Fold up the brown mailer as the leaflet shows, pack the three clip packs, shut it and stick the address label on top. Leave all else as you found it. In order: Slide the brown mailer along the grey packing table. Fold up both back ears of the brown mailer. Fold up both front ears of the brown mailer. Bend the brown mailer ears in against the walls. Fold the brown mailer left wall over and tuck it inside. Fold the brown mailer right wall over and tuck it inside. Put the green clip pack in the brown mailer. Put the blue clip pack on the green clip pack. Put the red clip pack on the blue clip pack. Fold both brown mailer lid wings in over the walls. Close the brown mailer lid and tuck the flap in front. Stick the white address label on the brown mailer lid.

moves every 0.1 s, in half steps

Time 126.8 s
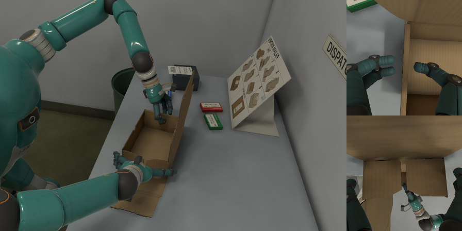C535 R499673424519551584402502521126t500402630i512596633m488598631e440614327 L514667482542590491478500402032t500525629i512476630m488476631e453588548

R487472467 L489448476509502546500
R480468465 L476456456509502546500
R473468467 L464470436510502542500
R472470471 L459482427508500535500
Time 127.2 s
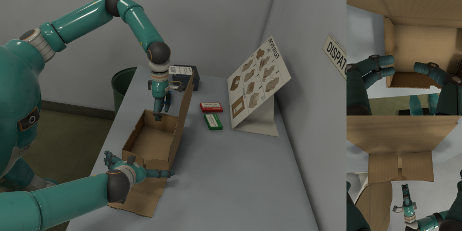C535 R494666417519551584402502522126t500398625i512600630m488602629e432610322 L508658472511599497477500403032t500525629i512476630m488476631e459585536

R478478480 L467492439505500524500
R485486486 L477496460502500515500
L489500482500500508500
R497498500
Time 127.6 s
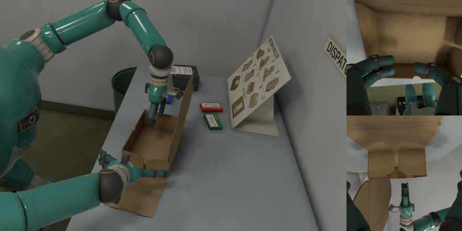C535 R491664415519551584402502522126t500398625i512600630m488602629e427608320 L504658465501600499477499403032t500525629i512476630m488476631e463585526

L500502500
L500500500
hold
Rt500503503i500499501m500497502
Rt500511510i500490508m500489509
Rt500520516i500480513m500479514
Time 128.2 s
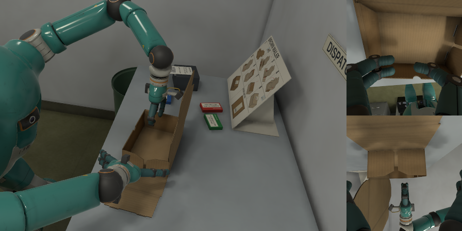C535 R491664415519551584402501521126t500401629i512599631m488599631e427608320 L504658465501600499477499403032t500525629i512476630m488476631e463585526

Rt500523517i500476515m500476515
Rt500518512m500481511
hold
hold
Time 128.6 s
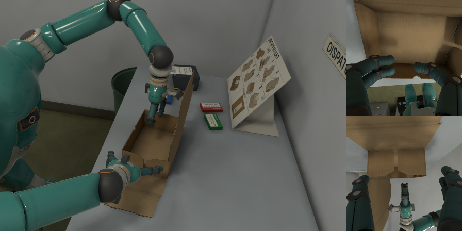C535 R491664415519551584402501521126t500423645i512576646m488576646e427608320 L504658465501600499477499403032t500525629i512476630m488476631e463585526

Ri500498501
Rt500504500i500495500m500496500 Lt500495500i500503500m500504500
R500498497496492496500t500512500i500487501m500488500 L500506500t500494500i500505500m500505500
R500496492490484490500i500488500 L500514500m500505500e501498493
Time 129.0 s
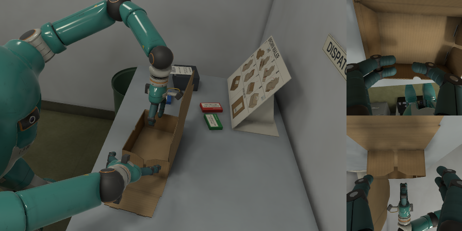C535 R491663414517553583402504517117t500432646i512566647m488566647e427608320 L504658465501600499477499403025t500521629i512479630m488480631e463585526

R499492486480470484500t500509499i500489499m500489499 L500528500t500497500i500505500m500505500
R496488480471458478500t500507499i500490499m500490499e519478518 L500538500t500498500i500505500m500505500
R496484477465448476500t500506500i500489500m500489500e523472522 L501544501t500498500m500505500
R496486477462446473500t500506500i500488500m500488500e528474526 L500546500t500497500i500505500m500505500
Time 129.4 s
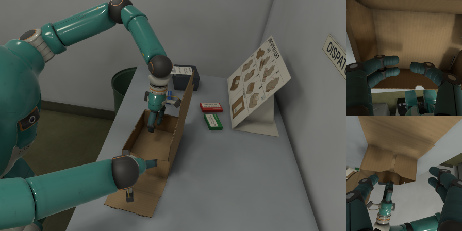C535 R490661410501569573404520483095t500441646i512553647m488554647e431604323 L504666465501600499477499403017t500518629i512484630m488485631e464587525

R496486477464446472500t500506500i500487498m500487499e525474526 L500546500t500497500i500505500m500505500
R495486476464446472500t500507500i500488494m500488495 L500548500t500496500m500505500
R493486478462444473500t500508500i500487488m500488489 L500546500t500496500i500505500m500505500
R495486479462444473500t500509499i500488486m500487485 L500544500t500496500i500505500m500505500
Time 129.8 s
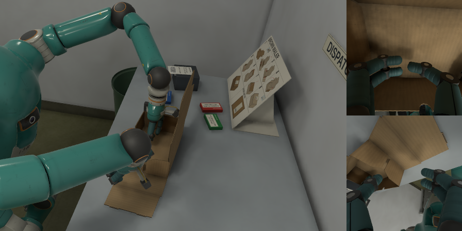C535 R489658404492587549426527439070t500450646i512536638m488537639e435599328 L504677465501600499477499403007t500514630i512489630m488491631e466592525

R495486479462446473500t500509496i500496493m500493491 L500540500t500496500i500505500m500505500
R493486478464448472500t500510492i500497495m500497494 L500536500t500496500i500505500m500505500
R492488479465448473500t500510489m500499498e505472518 L500530500t500496500i500505501
R491490481465450476500t500511489i500501500m500501500e502472515 L500528500t500495500i500503501
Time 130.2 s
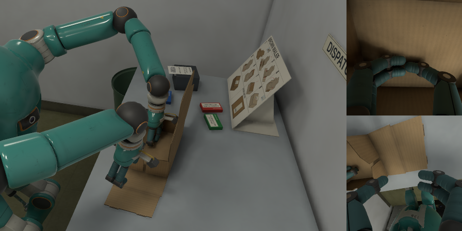C535 R488656399497598521461519410051t500463637i512531631m488531631e437593332 L504683464501600498477499403000t500509629i512495630m488496630e468595524

R495492485474460481500t500509497i500497498m500497498 L499526501t500496500i500502500
R500498489484476488500t500497502i500499499m500499499 L499528501501498501500t500500499m500501500
R503506491491488495500t500498499 L499528501t500495497i500505498m500505498
R505516491t500501496i500499500m500499500 Lt500490494i500509496m500509496
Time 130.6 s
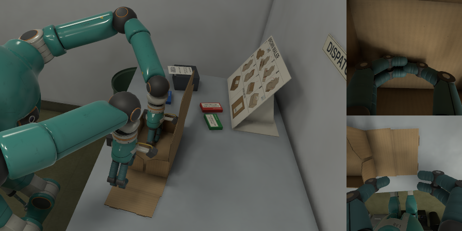C535 R487656396503599510478511403048t500465634i512530630m488530630e438591333 L504683465502600498478499402000t500506626i512498627m488498627e468596524

R508532486503500500500t500508496i500495499m500495499 Lt500488492i500510495m500510495
R512546478t500500498i500501500m500501500 Lt500490494
R513554474503500500500t500500498i500501500 Lm500508497
R515556475504500498500m500503501 Li500507498
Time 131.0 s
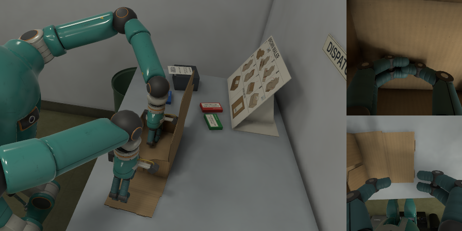C535 R489665391503599512478512403045t500468630i512530630m488530630e437595331 L504684465502600499478499402000t500504625i512499626m488500626e468596524

R511554480
R508552486e501512496
R505548494
R504544498
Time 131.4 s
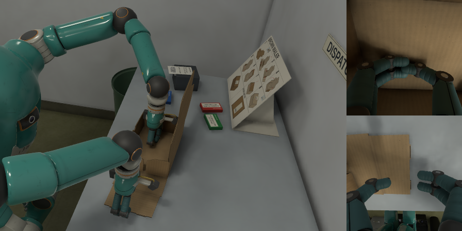C535 R490676389503599513478514403045t500468630i512530630m488531631e438599330 L504684465502600499478499402000t500504625i512500626m488500626e468596524

R503540500
R501532499
R501524499
R503520500
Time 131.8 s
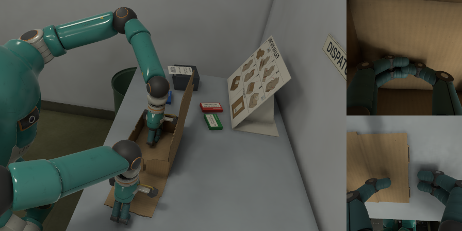C535 R490682389503599513478514403045t500468630i512530630m488531631e439601330 L504684465502600499478499402000t500504625i512500626m488500626e468596524

R503514500
R503508500
R501508499
Ri500501501
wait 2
R503506503i500502502
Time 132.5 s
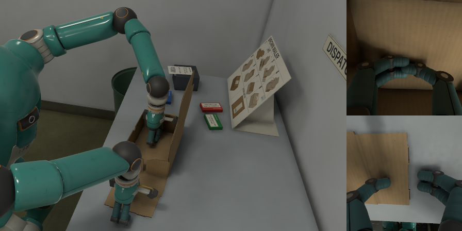C535 R490683389503599513478513403045t500468630i512529630m488530630e440602330 L504684465502600499478499402000t500504625i512500626m488500626e468596524

R505506510m500501502
R508506518i500502502
R508506524
R507504522
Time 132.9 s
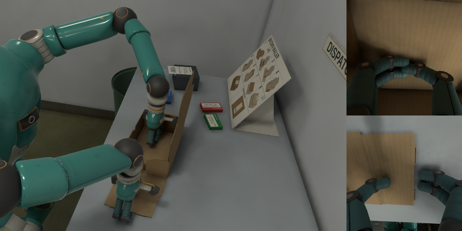C535 R491683392503599513478513403046t500468630i512531630m488531630e442602332 L504684465502600499478499402000t500504625i512500626m488500626e468596524

R506500517
R506490511503498500500
R506476511
R506462514i500498500
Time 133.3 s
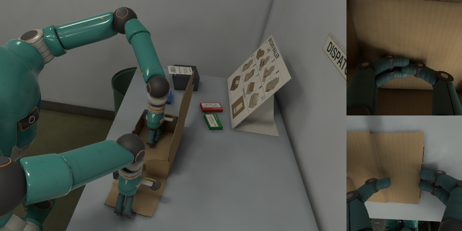C535 R492681395503599513479514403049t500468630i512534632m488534632e443601333 L504684465502600499478499402000t500504625i512499626m488500626e468596524

R508454518503500500500i500497499m500496499e500476511
R508454524506500500500i500495498
R510458531511500497500i500494498m500493498
R511462535518500495500i500492498m500492498
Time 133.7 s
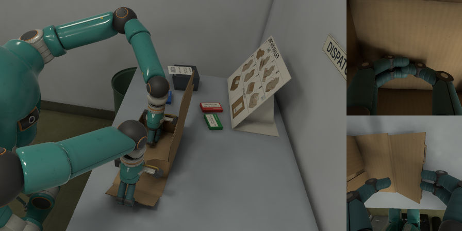C535 R493671398504599516478517404051t500468630i512536632m488536632e442597334 L504684465502600499478499402000t500504625i512499626m488500626e468596524

R511466541527498495500i500491498m500491498
R513474545534498493500i500491498m500490498
R513484545538500491500i500491499m500491499
R511498538534500493500
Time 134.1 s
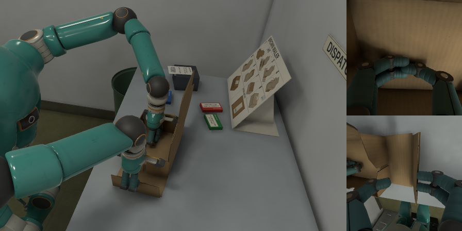C535 R495664406509593537480538410042t500468630i512527628m488527628e439599331 L504684465502600499478499402000t500504625i512500626m488500626e468596524

R510508531527500495500i500499501
R506514520517500497500i500502502m500502502
R505518510508500500500i500505503m500505503
R503518503i500507504m500507504
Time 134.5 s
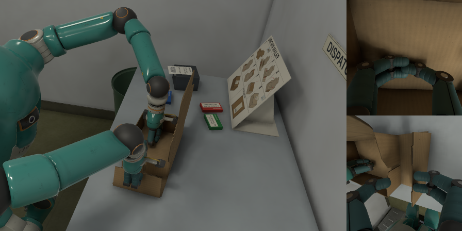C535 R496665411511587548481549415039t500468630i512525629m488525629e439602330 L504684465502600499478499402000t500504625i512500626m488500626e468596524

Ri500505502m500506503
Ri500504501m500505502
Ri500503500m500504501
Rm500502500
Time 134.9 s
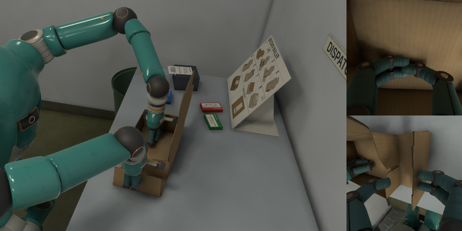C535 R496666411511587549481550415046t500468629i512531631m488531632e439602329 L504684465502600499478499402000t500504625i512500626m488500626e468596524

Rm500501499
hold
R501502499t500507500i500501500m500501500
R501508496496500499500
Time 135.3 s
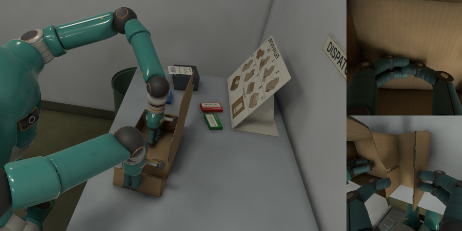C535 R496666411511587549481550415046t500469630i512532631m488532631e439602329 L504684465502600499478499402000t500504625i512500626m488500626e468596524

R500516492491502497500
R501524487486504495500t500503500
R499530483481504494500t500502500i500499500
R498532482479504494500e505486510
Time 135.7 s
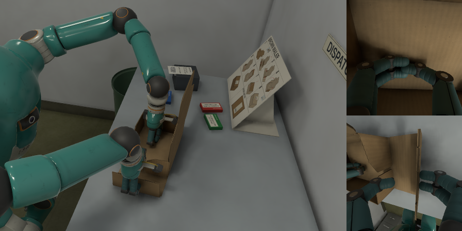C535 R495670408515591540481542411041t500475630i512533631m488533632e439601330 L504684465502600499478499402000t500504625i512500626m488500626e468596524

R498532482480504495500t500501500
R499532483483504495500
R498532485484504496500
R500528489t500498499i500498499m500498499
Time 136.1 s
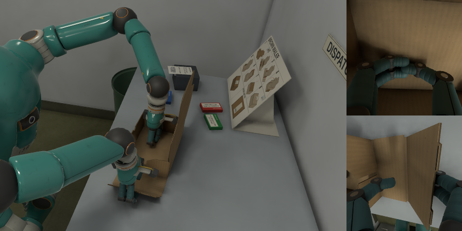C535 R495677404520594527480531407039t500476630i512532631m488533632e440600332 L504684465502600499478499402000t500504625i512500626m488500626e468596524

R501522493t500503497i500494498m500493498
R501512496t500500501i500496500m500495499
Rt500500501i500495501m500495500
Rt500499501i500496501m500495500
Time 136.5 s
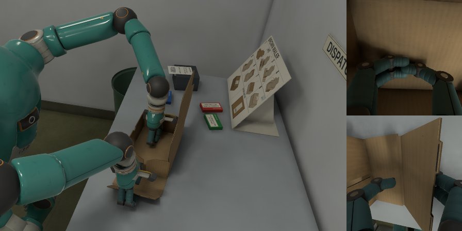C535 R494680403520595526479530407034t500477629i512528630m488528630e441601331 L504684465502600499478499402000t500504625i512500626m488500626e468596524

Ri500495500m500495500
Rt500501500i500495500m500495500
Rt500502500i500495500m500495500
Ri500495500m500495500
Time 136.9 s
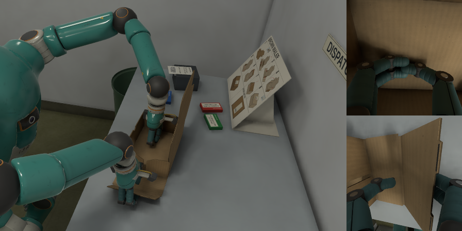C535 R494680403520595526479530407028t500477629i512522631m488522630e441601331 L504684465502600499478499402000t500504625i512500626m488500626e468596524

R503500500497500500500t500502500i500495500m500495500
R503496503490500502500t500503500i500499500m500495500
R503488506482500502500t500503500i500501500m500495500
R505478510473502502500t500503500m500495500
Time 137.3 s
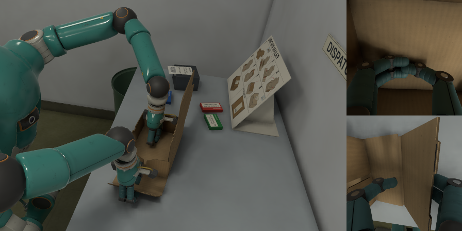C535 R494678404519596519479523405022t500480629i512520631m488517631e443599334 L504684465502600499478499402000t500504625i512500626m488500626e468596524

R505468515468502503500t500504500m500501500
R506464520472500501500t500504500
R507464522480500498500t500504500e522468547
R505464524484500496500t500503500m500499499e514468540
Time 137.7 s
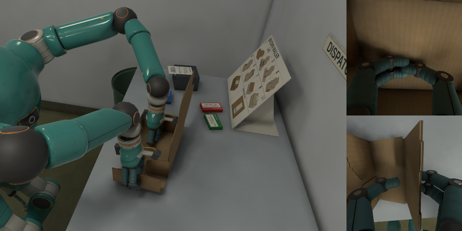C535 R495671407519598499478504402019t500484630i512521631m488519632e449592345 L504684465502600499478499402000t500504625i512500626m488500626e468596524

R507466525487500496500t500503500e513470542
R510470531486500498500t500503500m500498499e517476549
R510474534483500498500
R511478538479500499500t500502500
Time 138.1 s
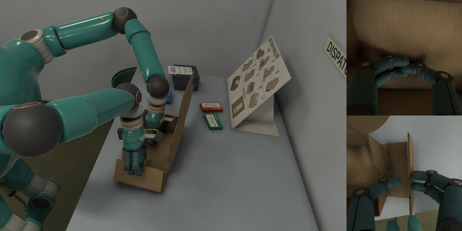C535 R497664413522597488478493403016t500488630i512521631m488520632e452587355 L504684465502600499478499402000t500504625i512500626m488500626e468596524

R511482541473500500500t500502500
R512488543469498501500
R511492541465498503500t500502500
R511496532470500503500t500502500
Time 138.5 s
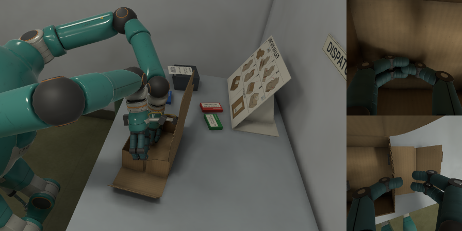C535 R499660422522592467479471406013t500489630i512521631m488518631e458584375 L504684465502600499478499402000t500504625i512500626m488500626e468596524

R508500521480500501500
R503502508490500502500t500502500
Rt500502500
Rt500502500
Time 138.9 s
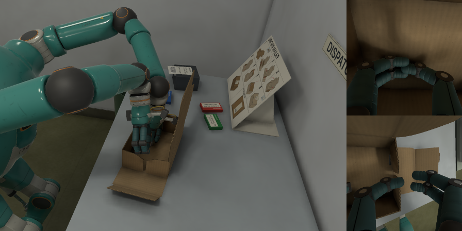C535 R499660424520589458479462410010t500492629i512521631m488518631e459585383 L504684465502600499478499402000t500504625i512500626m488500626e468596524

Rt500502500
Rt500502500
Rt500499499i500497499m500498499
R504502498t500505496i500492497m500493497
R507504498t500501500i500496500m500496500
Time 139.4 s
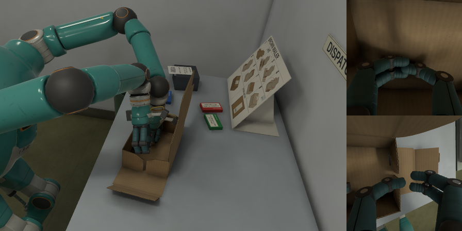C535 R499660424521589459479462410004t500495627i512517629m488515629e459585383 L504684465502600499478499402000t500504625i512500626m488500626e468596524

Ri500496500m500496500
R503502500i500497501m500497501
Ri500496501m500496501
Rt500497501m500499501
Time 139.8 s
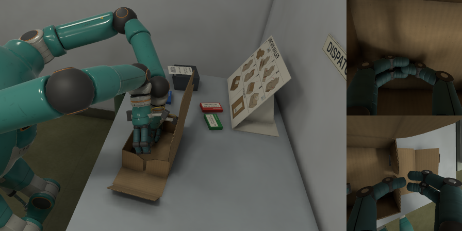C535 R500660424521589459479462410000t500495629i512513631m488511631e460585383 L504684465502600499478499402000t500504625i512500626m488500626e468596524

R500500492504500501500t500484500i500506500m500508500
R496500480513500504500t500477501i500515500m500517500
R493500458527502509500t500478500i500517500m500518500
R488498434541506511500t500486500m500513500e467502371
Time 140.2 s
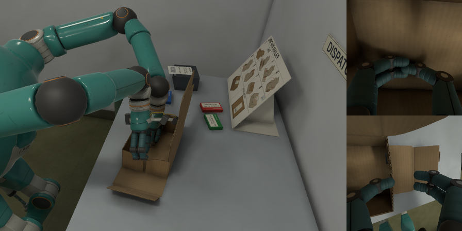C535 R498660418516594471480475405037t500472630i512526631m488526631e458585373 L504684465502600499478499402000t500504625i512500626m488500626e468596524

R484500417547506514500
R482508410546504515500
R484520411540500515500
R484530417534500513500
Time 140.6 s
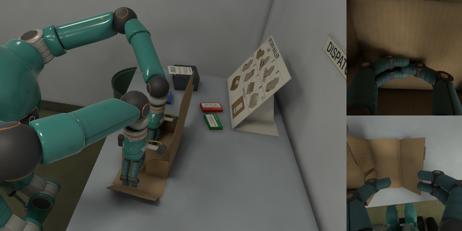C535 R494663400506600503479504402045t500468630i512530631m488530631e447591343 L504684465502600499478499402000t500504625i512500626m488500626e468596524

R488544437526500508500
R493558458516500504500e473528459
R501556484509500503500
R506544508
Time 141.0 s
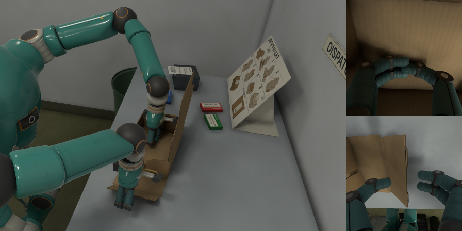C535 R492673393503599514479514403045t500468630i512530631m488530631e440597332 L504684465502600499478499402000t500504625i512500626m488500626e468596524

R508524524
R508500529501500499500
R508480529506500497500
R507470525510500498500
